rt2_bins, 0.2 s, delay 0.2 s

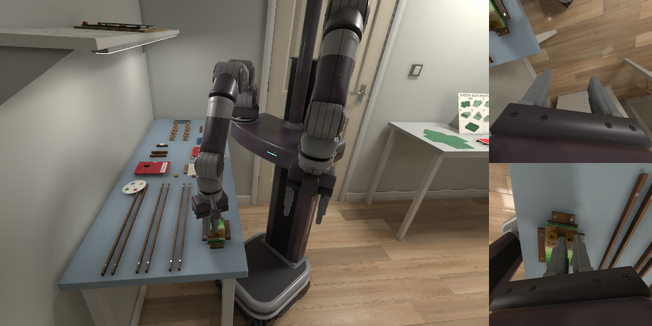R 443 108 46, -1 -1 -100, 96 -26 -1, 13. L 349 349 220, 1 0 -100, -49 87 0, 62. Base. Camera 765 575 586, -61 -64 -48, -74 67 6

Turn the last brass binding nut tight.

0 128 128 128 128 128 128 232 128 128 128 128 128 128 85 128 128 128
